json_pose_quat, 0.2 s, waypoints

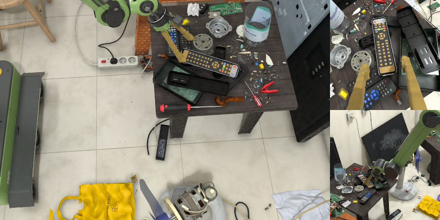R 127 -868 505, -15 -53 -84, -92 38 -8, 75. Camera -570 -733 1544, 41 -4 -91, -7 -100 1
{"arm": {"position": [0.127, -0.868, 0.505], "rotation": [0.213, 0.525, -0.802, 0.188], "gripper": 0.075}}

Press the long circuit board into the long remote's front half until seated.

{"arm": {"position": [0.126, -0.868, 0.493], "rotation": [0.186, 0.522, -0.810, 0.193], "gripper": 0.035}}
